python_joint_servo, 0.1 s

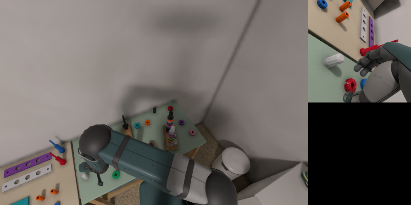R joints -63 74 96 -31 -26, 318 503 111, 29 -1 -96, 11 99 3, 44, tips 15 18 124, 24 76 125, 6 78 125. Torso joints 850. Base. Camera 15 164 1055, 62 -8 -78, -12 -99 0
arm.servo_j([-1.098, 1.285, 1.675, -0.548, -0.453])
arm.gripper.move(0.044)
arm.move_thumb(0.015, 0.018, 0.124)
arm.move_index(0.024, 0.076, 0.125)
arm.move_middle(0.006, 0.078, 0.125)
torso.move(0.850)
base.move(0.000, 0.000, 0.000)

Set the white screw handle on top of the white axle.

arm.servo_j([-1.164, 1.370, 1.517, -0.494, -0.578])
arm.gripper.move(0.040)
arm.move_thumb(0.015, 0.019, 0.124)
arm.move_index(0.024, 0.075, 0.125)
arm.move_middle(0.006, 0.077, 0.125)
